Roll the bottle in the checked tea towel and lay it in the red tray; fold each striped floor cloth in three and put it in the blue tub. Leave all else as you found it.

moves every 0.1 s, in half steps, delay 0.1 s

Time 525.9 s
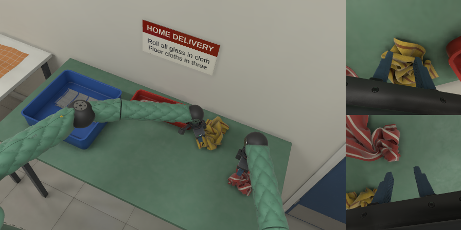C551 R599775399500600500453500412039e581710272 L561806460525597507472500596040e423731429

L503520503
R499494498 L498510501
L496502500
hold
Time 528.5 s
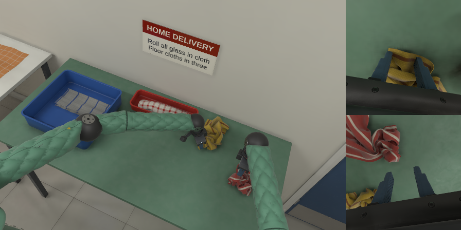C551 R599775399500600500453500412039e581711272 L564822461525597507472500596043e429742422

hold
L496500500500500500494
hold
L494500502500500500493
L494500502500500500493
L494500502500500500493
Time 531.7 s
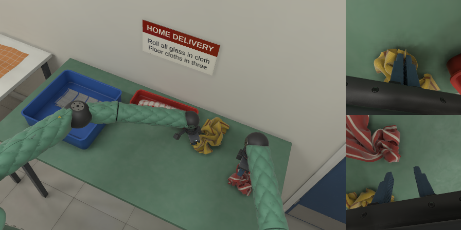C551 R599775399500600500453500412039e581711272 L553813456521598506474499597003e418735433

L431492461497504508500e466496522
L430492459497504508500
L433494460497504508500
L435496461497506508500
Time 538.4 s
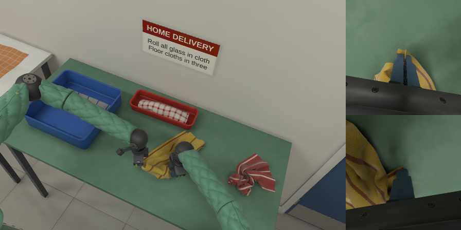C551 R527822413484599495529500404000e577730301 L483811421501600501495499600003e366723456

L463498499499510503500
L465498499501508502500e482500503
L465498499500506500500e475500503
L466496501500506500500e474500504
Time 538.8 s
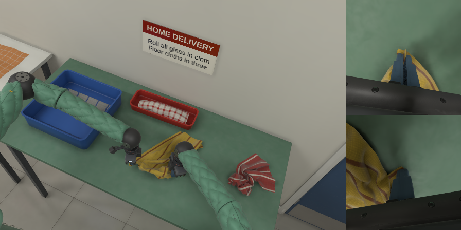C551 R527822413484599495529500404000e577730301 L475811421500600501502499600003e359722458

L468498500500508500500e480502504
Re497512510 L469502497500508500500e484506502
R499504496 L474496499500508500500
L476498499500508500500
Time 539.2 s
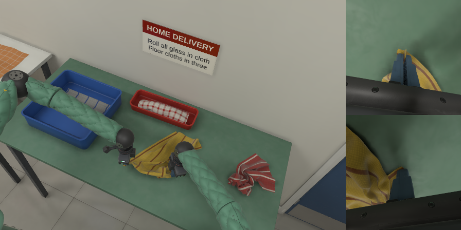C551 R527822413484599495529500404000e577731301 L469811421500600501507499600003e353722458

L476506499500506500500
L481500501500504500500
L488500498500504500500
L492500497
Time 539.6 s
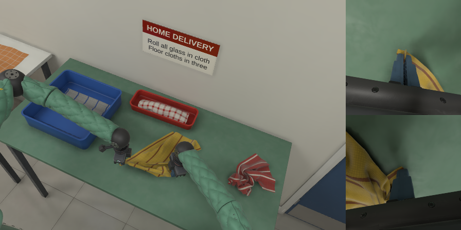C551 R527822413484599495530500404000e577730301 L465812422500600501512499599003e349721459

L495498498500502500500
hold
hold
R497504493500502500500
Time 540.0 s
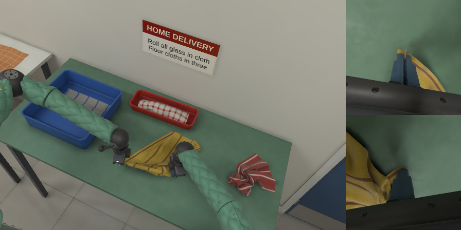C551 R527822413484599495530500404000e577730301 L464812421500600500514499599003e348722459

R496504489500506500500
R494504485500512500500
R495504481498514501500 L497498499
R494504479498516501500
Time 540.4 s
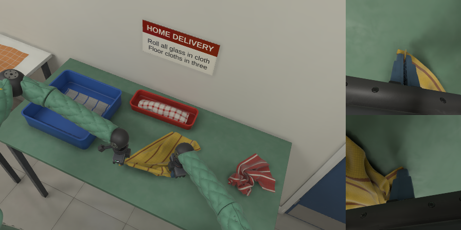C551 R526822412484599497525501403000e577730299 L464812421500600500514500599003e348722459

R494504479497516499500
R494504479497516499500
R494504479498516501500
R494504479500514500500
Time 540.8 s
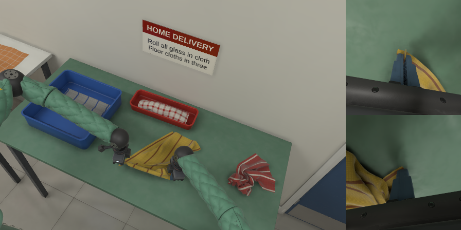C551 R526822408483599498514500401000e578730296 L464812421500600500514499599003e348722459

R494504479500514500500
R494504479498516501500
R494504479498516501500
R495504481498516501500
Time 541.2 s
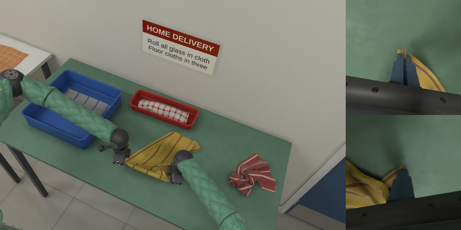C551 R525822404483599500503501400000e579731291 L464812421500600500514499599003e348722459

R495504481498516501500
R495504483499512498500e500500500
R496504484499508498500
R496504491498506501500
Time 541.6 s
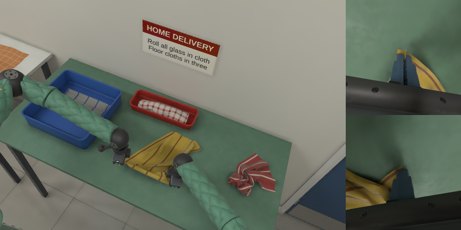C551 R524822401483599502492501400000e579730288 L464812421500600500514500599003e348722459

hold
hold
R497498497
R497492497498498501514
R497486499500496500508
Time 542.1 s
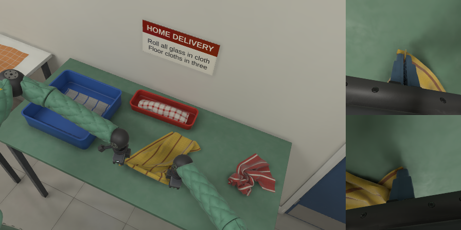C551 R524822400483599502490500401000e580730287 L464812421500600500514500599003e348722459

R497480499500492500516
R496480501499482498500
R495486504499474498513
R494490507500472500500
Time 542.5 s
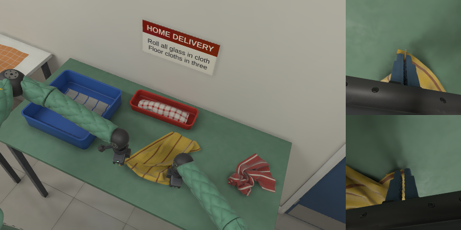C551 R524819400483599501497500400016e580729287 L464812421500600501514499599003e348722459

R495492510500472500509
R494492513500470500500
R493492516500470500504e492500540
R494494513500476500500e492500535
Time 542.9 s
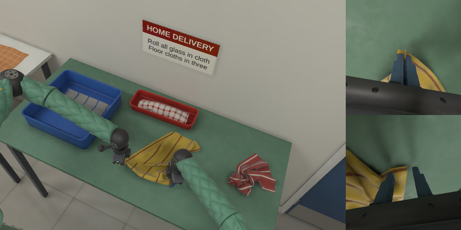C551 R524818402483599497519500402035e579729291 L464812422500600500514500599003e348722459

R495496510500484500500e494502528
hold
hold
hold
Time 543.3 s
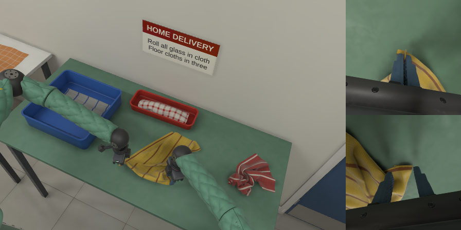C551 R523818405483598495531500405039e578728295 L464812421500600500514500599003e348721459

hold
R490500502
R484502502
R484506502
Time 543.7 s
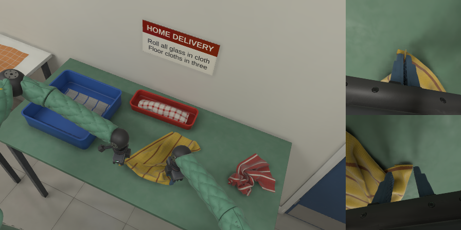C551 R522818405483598495531500405039e578728295 L464812421500600501514499599003e348721459

R488510503
R492514501
R496514500
R499510498
